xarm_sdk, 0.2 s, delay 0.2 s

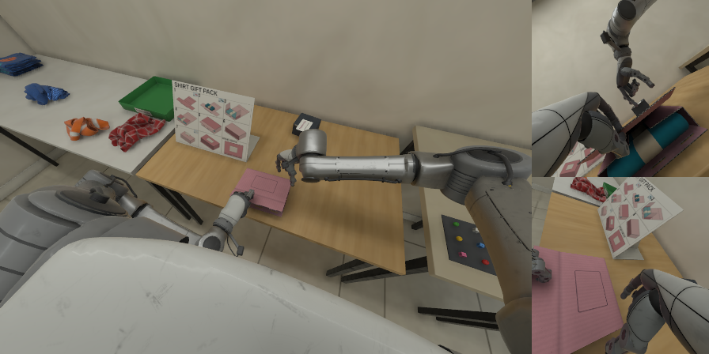R 518 96 118, -19 -11 -98, 66 72 -21, 52, tips 11 4 134, 17 97 135, 7 47 80, -11 43 71. L 390 194 81, 70 -4 -72, -71 8 -70, 0, tips 19 -47 122, 19 -63 123, 7 -48 68, -11 -47 60. Base. Head 21 56. Camera 121 27 705, 52 20 -83, 36 -93 0
right.set_servo_cartesian([517.5, 96.4, 117.5, -167.7, -3.5, 137.0])
right.set_gripper_position(425)
right.move_thumb(11.0, 4.3, 133.8)
right.move_index(16.6, 97.4, 134.9)
right.move_middle(7.1, 47.2, 80.2)
right.move_ring(-10.6, 43.4, 71.0)
left.set_servo_cartesian([390.1, 194.0, 80.9, -135.9, 1.7, -95.0])
left.set_gripper_position(0)
left.move_thumb(19.1, -47.3, 122.5)
left.move_index(19.2, -63.4, 123.0)
left.move_middle(6.9, -48.1, 68.1)
left.move_ring(-11.2, -46.7, 59.7)
base.move(0.0, 0.0, 0.0)
head.move(20.9, 56.1)

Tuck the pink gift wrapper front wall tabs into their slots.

right.set_servo_cartesian([544.3, 159.8, 92.1, -162.6, -7.4, 125.1])
right.set_gripper_position(424)
right.move_thumb(10.9, 5.0, 133.6)
right.move_index(16.6, 98.0, 135.0)
right.move_middle(7.1, 47.3, 79.6)
right.move_ring(-10.6, 43.6, 70.7)
left.set_servo_cartesian([390.4, 194.6, 80.2, -136.2, 1.8, -95.1])
left.move_thumb(20.5, -57.4, 117.5)
left.move_index(20.8, -54.1, 119.0)
left.move_middle(6.9, -47.9, 68.0)
left.move_ring(-11.2, -46.8, 59.7)
base.move(0.0, 0.1, 0.0)
